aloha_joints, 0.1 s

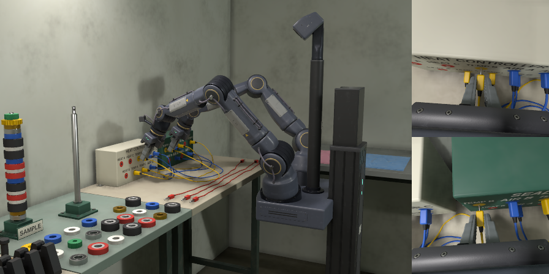R joints -23 48 2 70 -44 48 46, 653 -20 101, 50 -1 -87, -1 -100 0, 13. L joints -1 37 8 79 -40 41 25, 655 205 102, 50 0 -87, -1 -100 -1, 13. Torso joints 379. Base. Camera -506 1948 526, 44 -88 -16, -90 -45 0
[-0.010, 0.639, 0.139, 1.376, -0.694, 0.722, 0.430, 0.12, -0.409, 0.846, 0.043, 1.224, -0.760, 0.840, 0.797, 0.12, 0.379, 0.000, 0.000, 0.000]

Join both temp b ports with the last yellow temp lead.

[-0.008, 0.674, 0.144, 1.318, -0.686, 0.741, 0.411, 0.00, -0.395, 0.880, 0.051, 1.161, -0.750, 0.858, 0.765, 0.00, 0.378, 0.000, 0.000, 0.000]
